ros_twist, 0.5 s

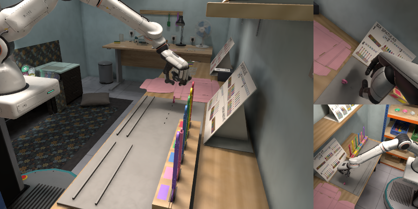R 741 368 930, -2 -1 -100, 100 -4 -2, 7, tips 24 46 155, 25 87 156, 9 62 105, -14 57 94, -30 55 85. Base. Camera 864 -710 1315, -19 89 -42, 98 22 3

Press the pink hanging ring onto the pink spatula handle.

twist: {linear: {x: -0.027, y: 0.082, z: -0.097}, angular: {x: 0.01, y: -0.04, z: 0.03}}
gripper: {position: 0.007}
thumb: {thumb_x: 0.000, thumb_y: 0.000, thumb_z: 0.000}
index: {index_x: 0.000, index_y: 0.000, index_z: 0.000}
middle: {middle_x: 0.000, middle_y: 0.000, middle_z: 0.000}
ring: {ring_x: 0.000, ring_y: 0.000, ring_z: 0.000}
little: {little_x: 0.000, little_y: 0.000, little_z: 0.000}
cmd_vel: {linear: {x: 0.000, y: 0.000}, angular: {z: 0.000}}
